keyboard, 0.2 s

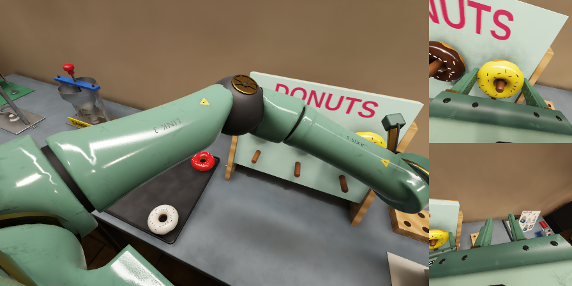R 444 131 237, 83 35 43, 54 -67 -50, 34. L 370 356 355, 36 45 82, 92 0 -40, 90. Base. Head 35 44. Camera 614, 0 69 72, 100 0 0

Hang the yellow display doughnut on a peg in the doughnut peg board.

L> d6 f5 w14 x7
